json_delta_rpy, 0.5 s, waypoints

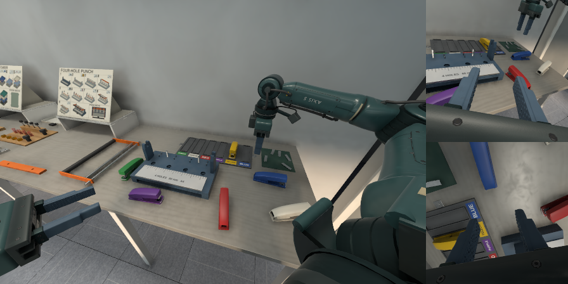R 396 -398 1039, 0 0 -100, -66 75 0, 50. L 390 91 1075, 25 -95 -17, -97 -26 1, 48. Base. Camera 107 -44 1341, 72 -41 -55, -49 -87 0

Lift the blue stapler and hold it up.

{"right": {"position": {"x": -0.3, "y": 0.0, "z": 0.2}, "rotation": {"roll": 0.0, "pitch": -0.1, "yaw": 0.0}}, "left": {"position": {"x": -0.4, "y": 0.0, "z": 0.1}}, "base": {"forward": -56.3, "left": -61.1, "turn_left": -0.6}}
